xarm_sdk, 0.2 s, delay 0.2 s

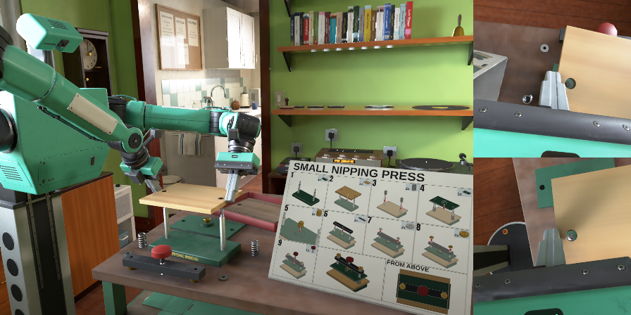R 421 58 171, -6 57 -82, 100 6 -3, 0. L 664 66 175, 6 -57 -82, -100 -6 -4, 0. Base. Camera 1147 -759 483, -48 85 -21, 88 48 -3
right.set_servo_cartesian([421.2, 57.5, 170.7, -178.1, -34.9, 92.3])
right.set_gripper_position(0)
left.set_servo_cartesian([664.4, 65.8, 174.9, -177.4, -34.6, -88.3])
left.set_gripper_position(0)
base.move(0.0, 0.0, 0.0)

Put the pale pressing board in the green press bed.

right.set_servo_cartesian([433.2, 57.0, 139.4, -180.4, -34.8, 92.7])
left.set_servo_cartesian([654.7, 63.9, 139.2, -179.9, -34.3, -87.6])
left.set_gripper_position(1)
base.move(-0.2, -0.2, 0.0)
